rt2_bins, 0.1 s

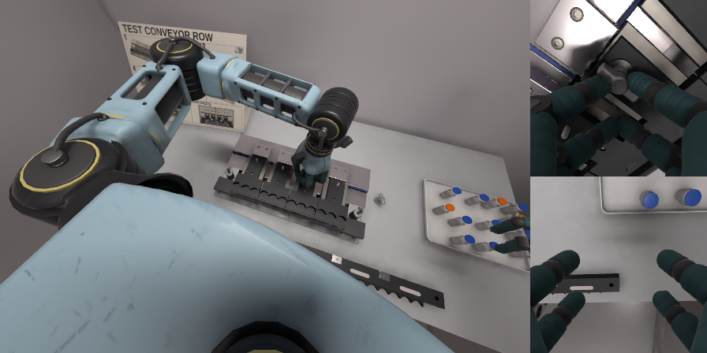R 381 -369 195, 0 0 -100, 20 -98 0, 56, tips 19 -36 131, 19 36 131, -19 36 131, -19 -36 131. L 353 51 108, 0 0 -100, -62 -79 0, 8, tips 21 13 129, 19 -12 129, -19 -5 127, -19 6 127. Base. Camera 105 31 549, 38 23 -90, 52 -86 0

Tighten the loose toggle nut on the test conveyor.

0 128 128 128 128 128 128 126 128 128 128 128 128 128 128 128 128 128 128 128 128 128 128 128 128 128 255 129 136 132 128 114 135 128 119 133 128 138 133 128 128 128
